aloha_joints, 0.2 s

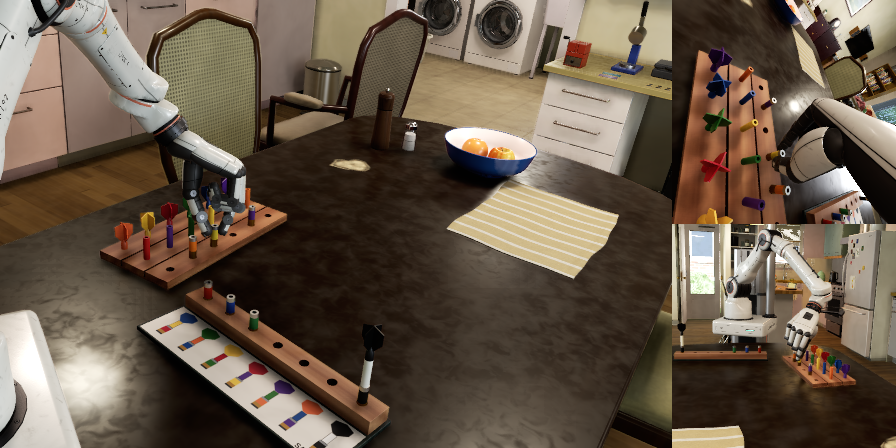R joints -54 41 88 -66 67 70, 541 424 60, -5 -25 -97, 98 -18 -1, 0, tips 22 50 177, 23 81 178, 9 61 102, -14 57 91, -30 56 82. Torso joints 460. Camera 102 -638 659, 50 74 -45, 85 -51 11
[-0.938, 0.708, 1.532, -1.160, 1.164, 1.224, 0.00, 0.022, 0.050, 0.177, 0.023, 0.081, 0.178, 0.009, 0.061, 0.102, -0.014, 0.057, 0.091, -0.030, 0.056, 0.082, 0.460]

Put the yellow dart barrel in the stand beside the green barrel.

[-0.938, 0.708, 1.532, -1.160, 1.164, 1.223, 0.00, 0.023, 0.058, 0.174, 0.024, 0.073, 0.176, 0.009, 0.061, 0.097, -0.014, 0.057, 0.087, -0.029, 0.057, 0.078, 0.460]
